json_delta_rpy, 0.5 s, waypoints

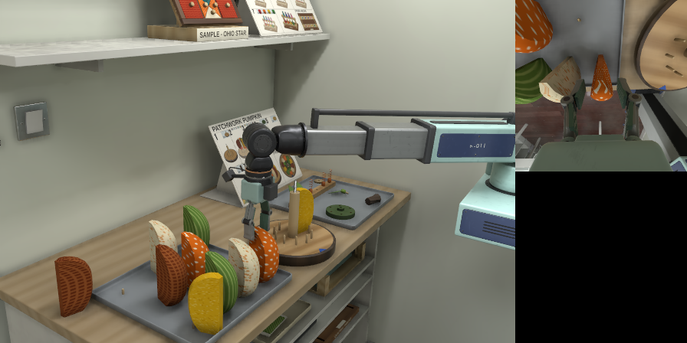R 543 532 137, 0 0 -100, -2 -100 0, 54. Base. Camera -81 1462 661, 53 -79 -32, -82 -56 2

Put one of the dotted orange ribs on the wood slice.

{"arm": {"position": {"x": 0.0, "y": 0.0, "z": -0.6}, "grip": 0.07}, "base": {"forward": -0.2, "left": 0.0, "turn_left": 0.0}}
